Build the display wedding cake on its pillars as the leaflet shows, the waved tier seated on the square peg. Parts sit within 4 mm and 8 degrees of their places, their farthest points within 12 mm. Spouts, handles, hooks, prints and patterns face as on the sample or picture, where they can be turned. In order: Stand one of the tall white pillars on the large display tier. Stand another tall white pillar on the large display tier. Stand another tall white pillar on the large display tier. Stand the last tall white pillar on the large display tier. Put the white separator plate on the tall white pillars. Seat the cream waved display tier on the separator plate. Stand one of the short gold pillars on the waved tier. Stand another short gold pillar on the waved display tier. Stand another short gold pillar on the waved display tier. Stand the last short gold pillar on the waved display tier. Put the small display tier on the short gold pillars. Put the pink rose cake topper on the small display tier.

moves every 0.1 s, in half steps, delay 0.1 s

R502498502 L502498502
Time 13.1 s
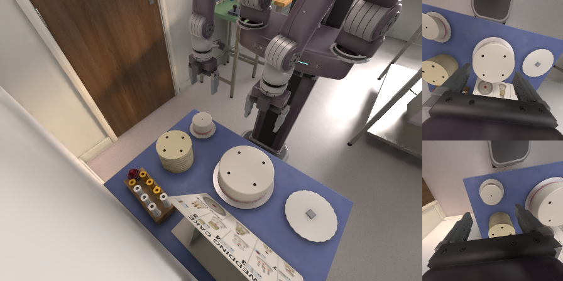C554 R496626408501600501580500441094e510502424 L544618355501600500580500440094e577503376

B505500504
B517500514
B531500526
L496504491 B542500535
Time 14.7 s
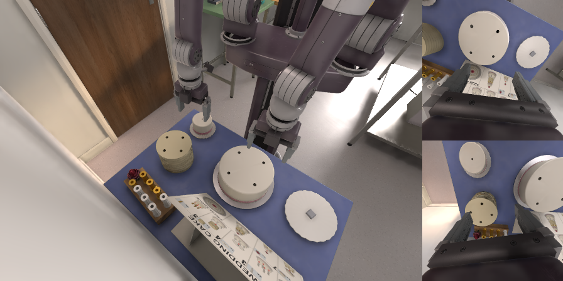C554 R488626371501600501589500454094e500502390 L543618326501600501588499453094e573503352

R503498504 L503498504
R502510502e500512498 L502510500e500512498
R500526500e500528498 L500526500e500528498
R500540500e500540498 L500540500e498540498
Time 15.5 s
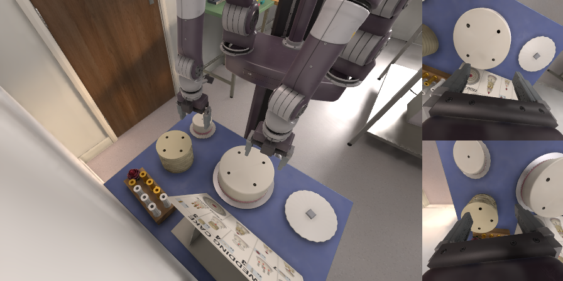C554 R488638371501600501589500454094e499513389 L544630326501600501588499453094e572514352

Re506518507 Le505518505
hold
hold
hold
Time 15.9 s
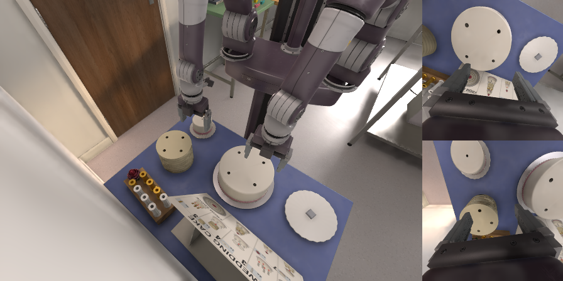C554 R488641371501600501589500454094e500517390 L544632326501600501588500453094e573518353

hold
R492504479496496501495 L519500494
R483510455492490502485 L542500483
R475514430491484504500 L565500470
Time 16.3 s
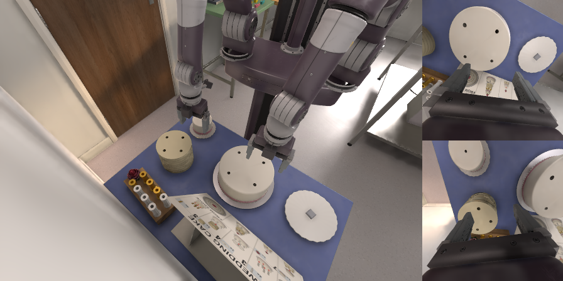C554 R487641369501600500589499455089e499518389 L545633326501600501588499453094e573518352

R467518409487480505490 L582500463
R463520401484478503500 L592498459
R463522399484478503489 L594498458
R463522397483478506500 L596498458
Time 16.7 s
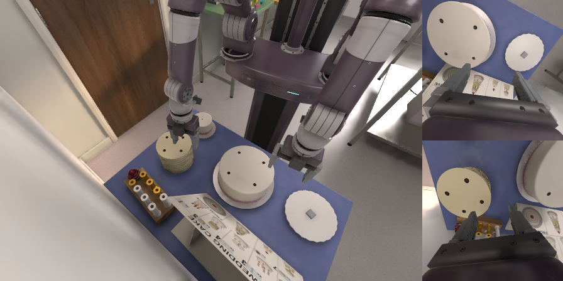C554 R479646348499599490595498470058e496525382 L564633317500600501588501453094e583516347

R463520399483478506490 L594498458498500498500
R463520397483478506500 L592498461
R463520397482478504490 L584498462
R463518399482480504500 L565500470
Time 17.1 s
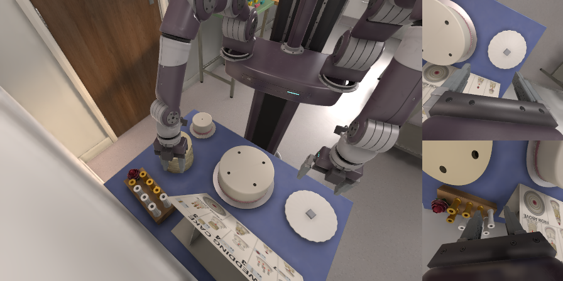C554 R471651326499598479599498486038e493537374 L583633307499600501588501453094e594516342

R464518405482480504496 L543500481
R473514428487484505500 L521498492
R483508455491490504500
R491500477
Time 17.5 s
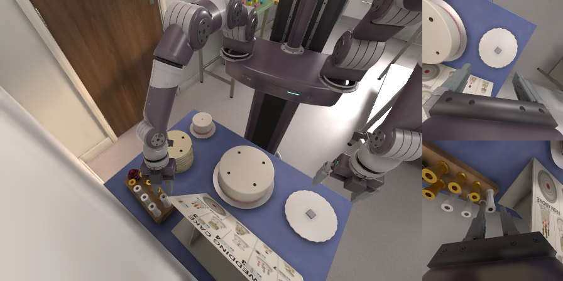C554 R464656308500595469600500499034e489550369 L591633303500600501588500453094e600516339

R497498495 L501498504
R500498502498500500500
R500498502
hold
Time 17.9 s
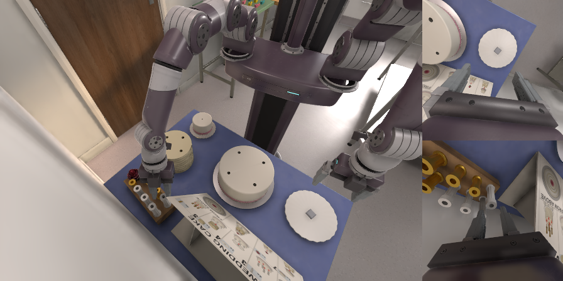C554 R463656306500595468600500501034e489553368 L591633304500600500588500453094e600516339

hold
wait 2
R501496504 L501496504
hold
hold
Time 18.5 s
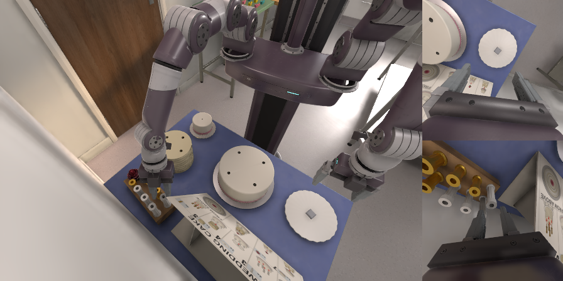C554 R463655306500595468600500501034e489552368 L591633304500600500588500453094e600516340

hold
R500510502
R501524504
R501532504
R500534502
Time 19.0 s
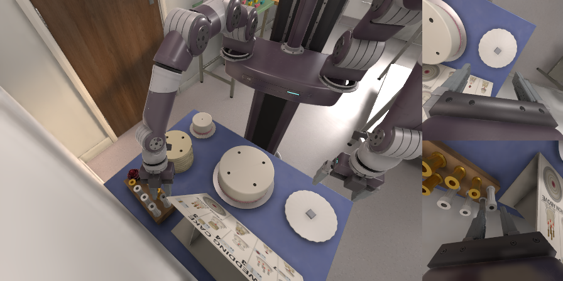C554 R463658306500595468600500501034e489554368 L591633304500600500588500453094e600516340

R500528502
R500520502
R500510502
hold
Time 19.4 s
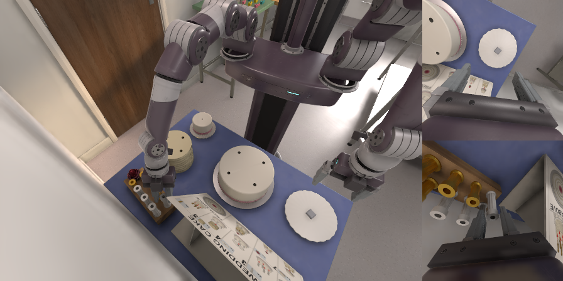C554 R463664306500595468600500501034e488560367 L591633304500600500588500453094e600516340

R500498502
R500498502500498500485
hold
hold
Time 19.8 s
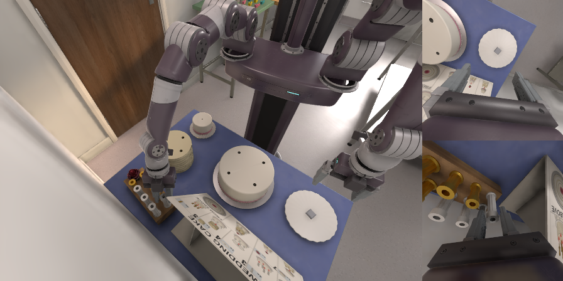C554 R463665306500595468600500501024e488560367 L591633304500600500588500453094e600516340

hold
R500498502500500500495
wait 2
R500476502
R502452502
R503426504
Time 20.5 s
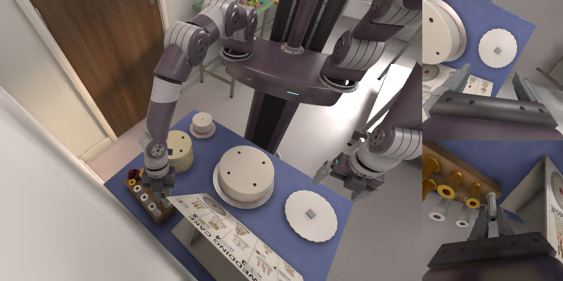C554 R463663306500595468600500502024e488559367 L591633304500600500588500453094e600516340

R505406503500502500500
R511398506500506498500
R522398510500510498500
R538404517500518500500
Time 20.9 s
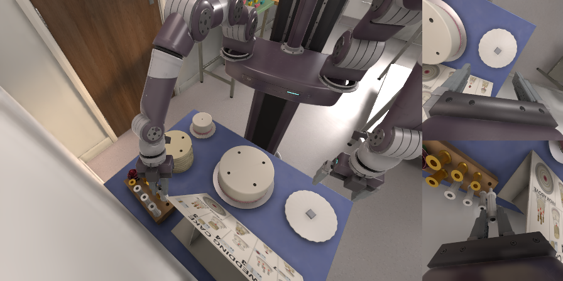C554 R464645306500594467600500499024e491544371 L591633304500600500588500453094e600516340

R554414524502526500500
R565430528502532498500
R571444528500534498500
R573464530500536498500
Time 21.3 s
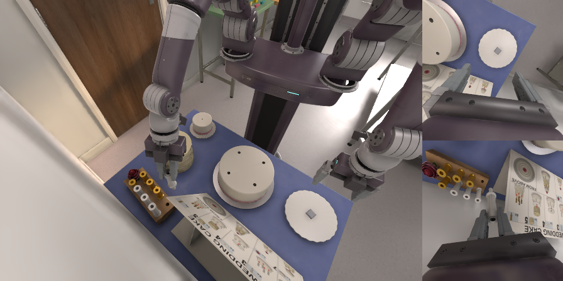C554 R475627311494594468598500481024e501526377 L591633304500600500588500453094e600516340

R574482532502536498500
R574496532502536498500
R574504532502536498500
R574508532500536498500
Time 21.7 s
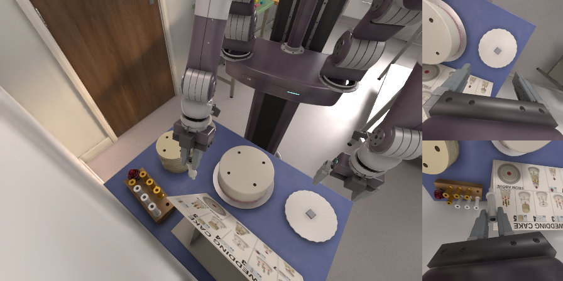C554 R490622317485594471589500455024e513518381 L591633304500600500588500453094e600516340

R574510532500536498500
R574510532502536498500
R574512534502536498500
R572512534502536498500
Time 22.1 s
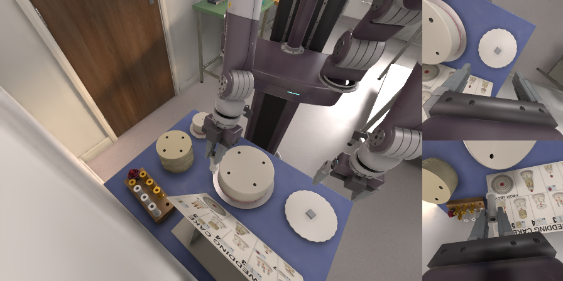C554 R506624323478594476574500433024e523517383 L591633304500600500588500453094e600516340

R572512534500536498500
R572510532500536498500
R572510532502538498500
R574512534502538498500
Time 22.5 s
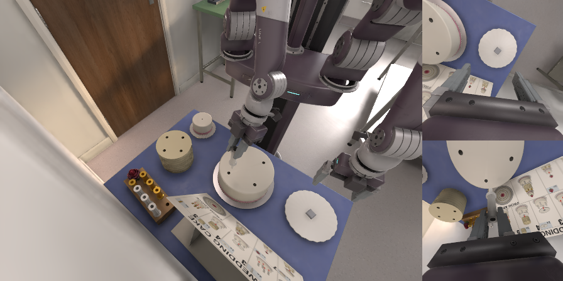C554 R522626330472594482554500416024e533518384 L591633304500600500588500453094e600516340

R574512534502536498500e547508492 Le500500502
R572512534502536498500
R572512534500538498500 L500498502
R572512532500536498500
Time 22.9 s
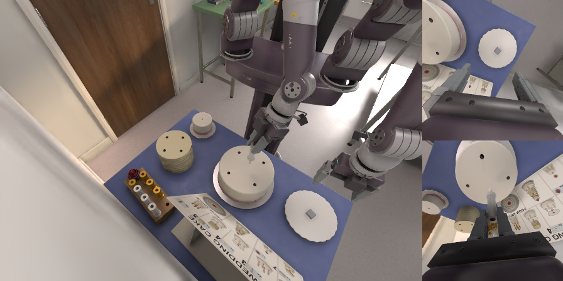C554 R536629336469594489532500405024e543520383 L591633304500600500588500453094e600516340

R566510531502534498500
R550506524502526498500
R534504518502516498500
R518502509500508498500
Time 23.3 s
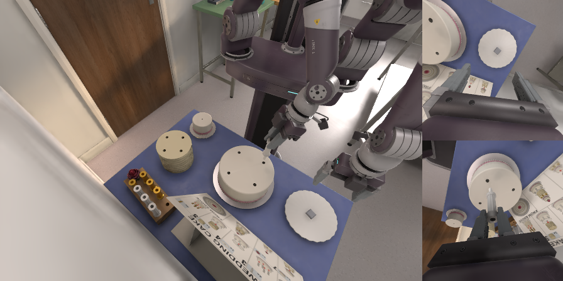C554 R551631342467594497507500400024e552523383 L591633304500600500588500453094e600516340

R505500503500504500500
hold
hold
hold
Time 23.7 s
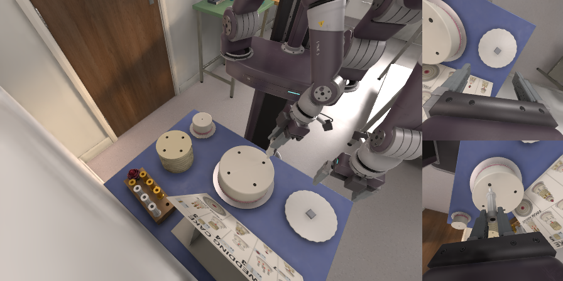C554 R554632343467594500501500400024e553524383 L591633304500600500588500453094e600516340

hold
R495518505
R491536506
R493540506
R495534505
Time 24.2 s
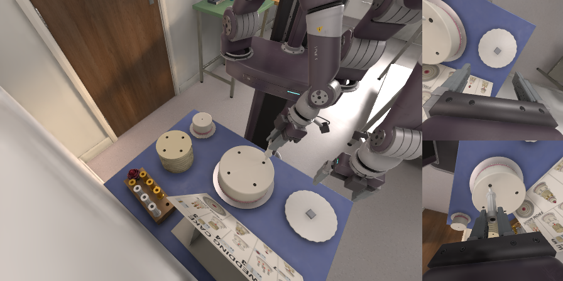C554 R553636344467594500501500400024e553526381 L591633304500600500588500453094e600516340

R499530504
R500532502
R500534502
R501536504
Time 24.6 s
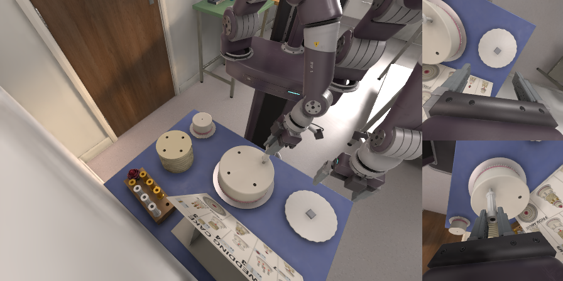C554 R553643344467594500501500400024e555531379 L591633304500600500588500453094e600516340

R500528502
R499518504
R499508504
hold
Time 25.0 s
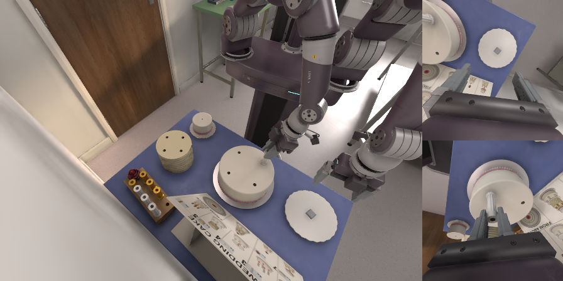C554 R553650344467594500501500400024e556536376 L591633304500600500588500453094e600516340

hold
R500500502500500498511
hold
hold
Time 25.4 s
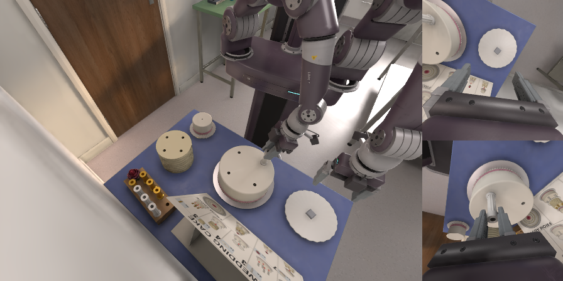C554 R553650344467595499501500400025e556536376 L591633304500600500588500453094e600516340

R498498502
R498486502
R498466502
R482454500500494500500
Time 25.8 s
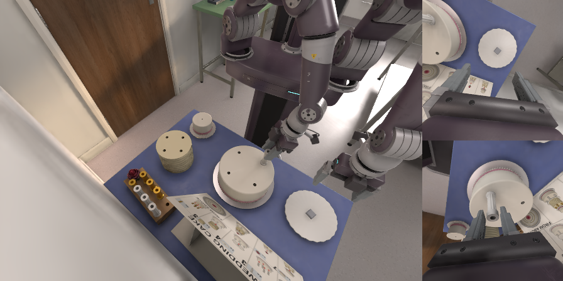C554 R553648344468595499501500400035e556535377 L591633304500600500588500453094e600516340

R450454496500480500500
R423466493500470500500
R411484492500466502500
R410496490500464500500
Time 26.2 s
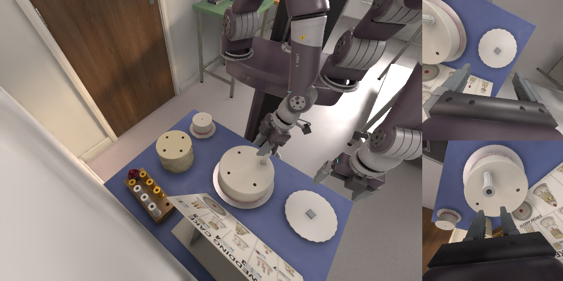C554 R541640342469595494517500402035e548527380 L591633304500600500588500453094e600516340

R416502489500466498500
R424502489498468492500
R436504489499470484500
R442502485496470480500
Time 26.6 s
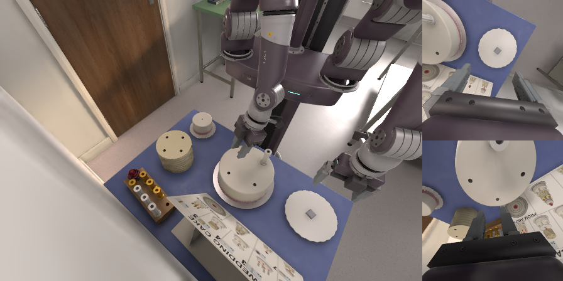C554 R524641340476596487542498409035e536524380 L591633304500600500588500453094e600516340

R443502483492470483500
R434502479494470491500
R423502475496468503500
R416502470497466513500
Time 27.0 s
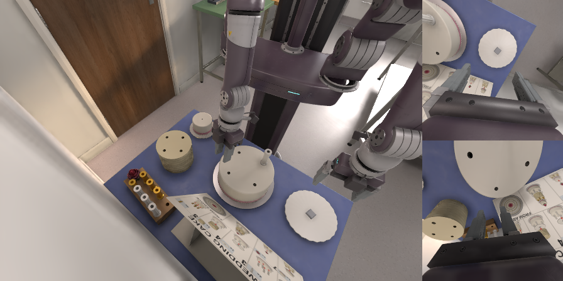C554 R510642335490598480560490421035e522522377 L591633304500600500588500453094e600516340

R416500468497466515500
R416500466497466517500
R419500462496468519500
R426500460495470515500
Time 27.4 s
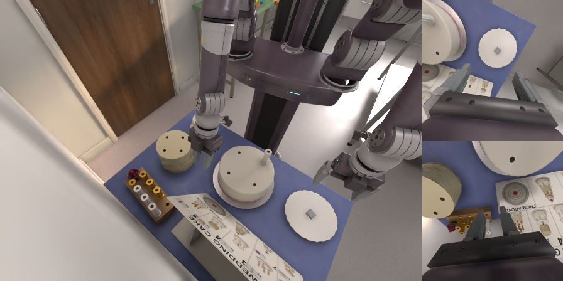C554 R495643329487596476577495437035e511525374 L591633304500600500588500453094e600516340

R439498463498474509500
R448498468499478504500
R448500466501476504500
R438500456500470502500
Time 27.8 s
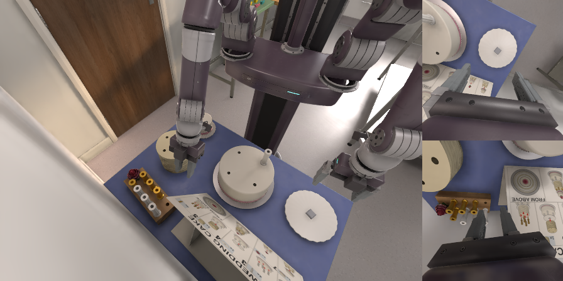C554 R480644321485595472589500455035e503529371 L591633304500600500588500453094e600516340

R434502448498464500500
R433508442498462500500
R435518440498464500500
R439534441500466500500
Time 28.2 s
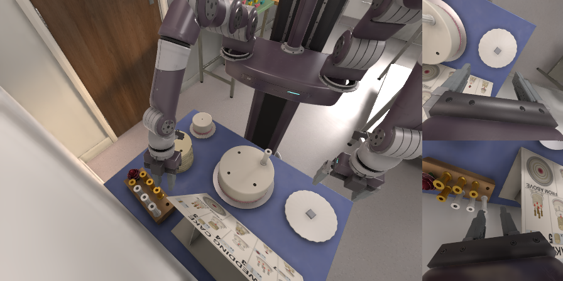C554 R465646308494595469598499480035e493538369 L591633304500600500588500453094e600516340

R448540447498468502500
R464538464498478502500
R480526480498488500500
R492512491498494500500
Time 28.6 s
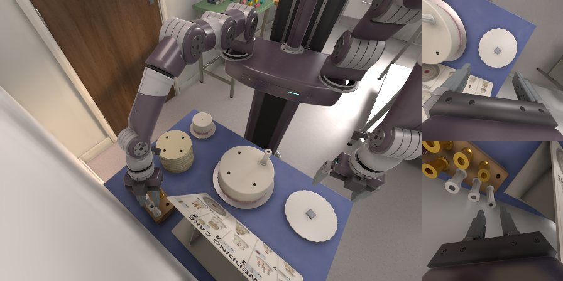C554 R455654299501595468600499499035e486558366 L591633304500600500588500453094e600516340

hold
hold
hold
hold
R502512502500500502500
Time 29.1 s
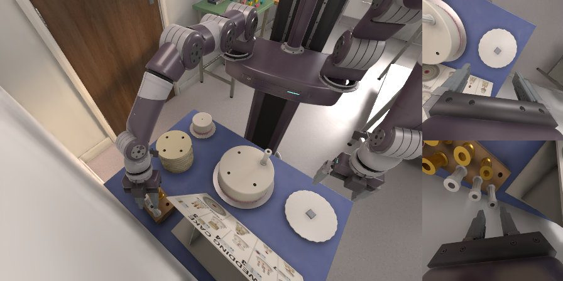C554 R455655298501595468600499501035e485561366 L591633304500600500588500453094e600516340

R505524503
R505532503
R502534502
R500530502
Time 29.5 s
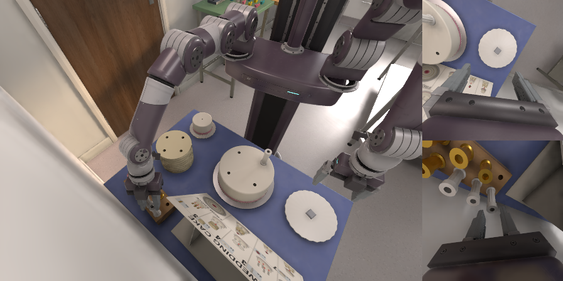C554 R455659298500595468600500501035e485565365 L591633304500600500588500453094e600516340

R500522502
R500510502
hold
R500498502
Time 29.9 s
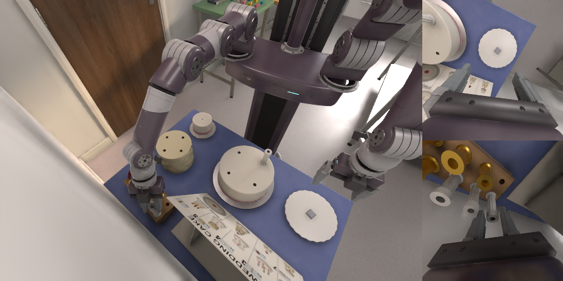C554 R455665298500595468600500501035e485570365 L591633304500600500588500453094e600516340

R500498502500500502485
hold
hold
hold
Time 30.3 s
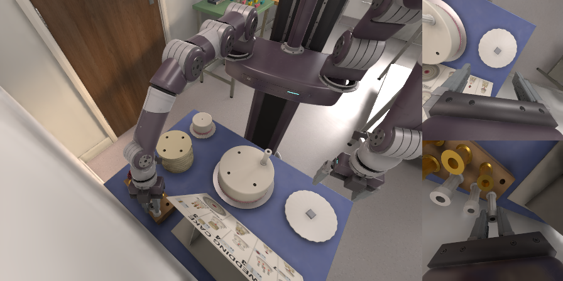C554 R455665298500595468600501501023e485570365 L591633304500600500588500453094e600516340

R501498504500500500496
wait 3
R502476502
R502450502
R505424505
